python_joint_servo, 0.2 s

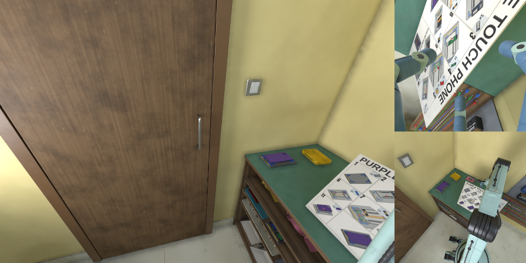R joints 102 26 67 11 89 6, -80 -535 293, 0 0 -100, -31 -95 0, 91, tips 0 -41 147, 52 30 147, -52 30 147. Torso joints 143. Base. Head -33 29. Camera 61 161 620, 74 -47 -48, -54 -84 0
arm.servo_j([1.778, 0.455, 1.169, 0.195, 1.557, 0.103])
arm.gripper.move(0.091)
arm.move_thumb(0.000, -0.041, 0.147)
arm.move_index(0.052, 0.030, 0.147)
arm.move_middle(-0.052, 0.030, 0.147)
torso.move(0.143)
base.move(0.000, 0.000, 0.000)
head.move(-0.570, 0.504)

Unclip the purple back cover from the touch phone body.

arm.servo_j([1.779, 0.457, 1.160, 0.196, 1.566, 0.104])
arm.move_index(0.051, 0.030, 0.147)
arm.move_middle(-0.052, 0.030, 0.146)
